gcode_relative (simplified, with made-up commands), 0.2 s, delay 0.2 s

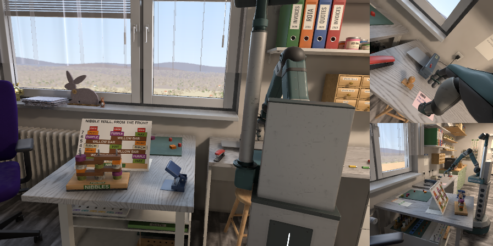R 561 155 940, -1 4 -100, 98 21 0, 52, tips 15 13 125, 24 81 126, 7 80 126. Base. Camera -925 119 1341, 92 32 -23, 34 -94 4

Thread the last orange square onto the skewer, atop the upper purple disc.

G91 G1 X0.0 Y0.0 Z0.0 A0.0 B0.0 C0.0 S52.2
M100 (base) 31.1 2.0 7.7
